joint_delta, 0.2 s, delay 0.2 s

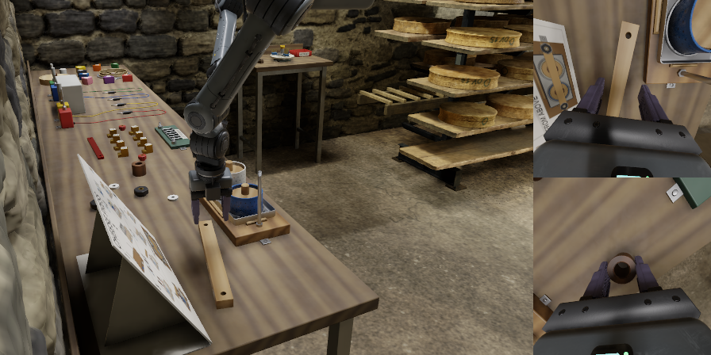R joints 42 52 -109 98 -14 -47 -53, 316 -290 57, 30 -9 -95, -27 -96 0, 44. L joints 67 50 -125 91 -31 -8 -141, 365 305 101, 1 -17 -99, -100 -4 0, 61. Torso joints 731. Base. Camera 458 1302 653, -20 -89 -41, -98 22 1

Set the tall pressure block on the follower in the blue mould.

R500500500500500500500490 L499499496485502508484500 B500500500
